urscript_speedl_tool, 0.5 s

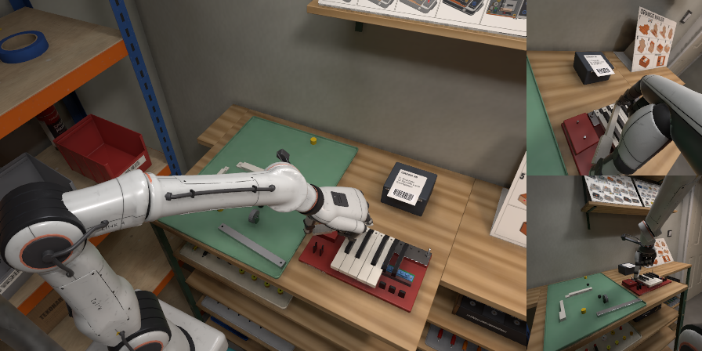R 119 815 608, 0 98 20, 99 -2 10, 92, tips 21 -10 176, 21 144 178, 9 64 89, -15 60 80, -31 59 72. Base. Camera 1801, -6 71 70, 100 9 0

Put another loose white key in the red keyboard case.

speedl(in_tool([-0.040, 0.045, -0.009, 0.09, 0.04, -0.44]), a=5)
rq_move(111)
set_thumb([0.000, 0.000, 0.000])
set_index([0.000, 0.000, 0.000])
set_middle([0.000, 0.000, 0.000])
set_ring([0.000, 0.000, 0.000])
set_little([0.000, 0.000, 0.000])
set_base([0.000, 0.000, 0.000])
